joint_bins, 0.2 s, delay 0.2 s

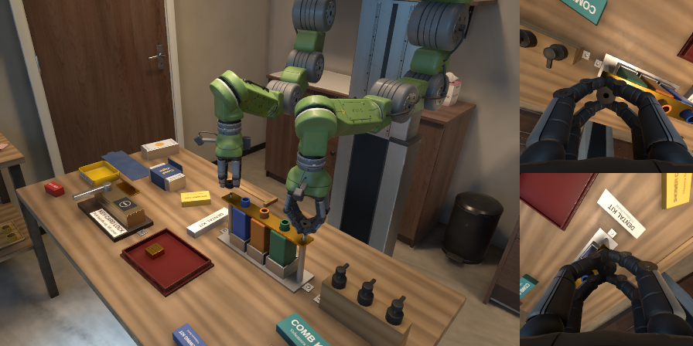R joints -15 13 42 59 62 -150 -146, 555 -70 998, 0 0 -100, -73 -68 0, 0, tips 20 -2 146, 18 7 146, -18 3 143, -18 -3 144. L joints -1 -2 81 22 44 -125 157, 555 187 996, 0 0 -100, 36 -93 0, 0, tips 20 3 145, 18 -8 145, -18 -5 144, -18 5 144. Torso joints 808. Base. Camera 1131 599 1496, -63 -62 -47, -71 71 3

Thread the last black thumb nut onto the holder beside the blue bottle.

128 128 124 130 125 132 125 0 128 128 128 128 128 128 128 128 128 128 128 128 128 129 125 128 126 131 126 0 128 128 128 128 128 128 128 128 128 128 128 128 128 128 128 128
